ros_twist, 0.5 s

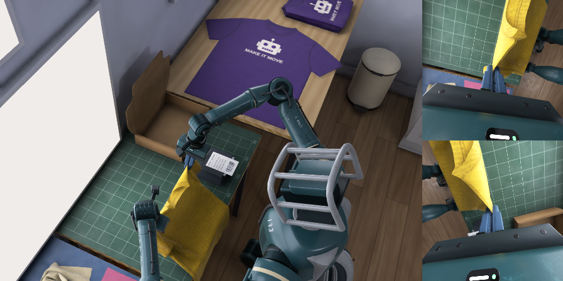R 485 -105 208, 8 19 -98, 100 2 9, 3. L 474 158 215, 10 -29 -95, -99 -7 -8, 3. Base. Camera 67 729 1579, 23 -56 -79, -89 -45 6

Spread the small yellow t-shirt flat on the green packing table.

right_twist: {linear: {x: 0.069, y: -0.002, z: -0.063}, angular: {x: -0.03, y: -0.05, z: 0.01}}
right_gripper: {position: 0.000}
left_twist: {linear: {x: 0.071, y: 0.000, z: -0.063}, angular: {x: 0.04, y: -0.05, z: 0.01}}
left_gripper: {position: 0.006}
cmd_vel: {linear: {x: 0.000, y: 0.000}, angular: {z: 0.000}}
